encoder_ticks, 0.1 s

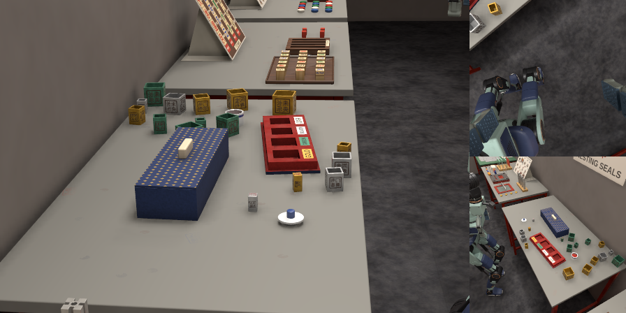R joints 1 -12 -49 120 -9 68 -45, 214 -267 340, 0 0 -100, 0 -100 0, 138. Torso joints 389. Base. Camera -103 1356 614, 45 -82 -35, -88 -47 -3
2054,1916,1496,3415,1942,2820,1537,138,389,0,0,2048

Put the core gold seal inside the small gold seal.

2054,1916,1496,3415,1942,2820,1537,98,389,0,0,2048
